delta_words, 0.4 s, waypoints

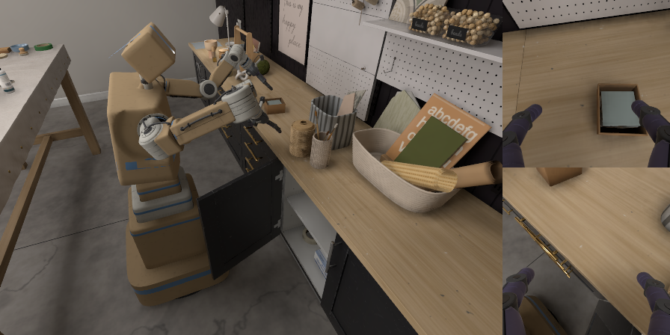R 43 642 1146, 28 78 55, 89 0 -46, 126, tips 0 -72 146, 0 71 146. L 69 573 1512, 67 73 15, 22 0 -98, 111, tips 0 64 146, 0 -63 147. Camera 1428, -2 60 80, 100 3 0

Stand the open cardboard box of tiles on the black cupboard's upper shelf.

R near 1t500500500i500500500 L left 10 down 27 near 57 tipnear 1 cw 3 tipleft 7 open 1i500500500
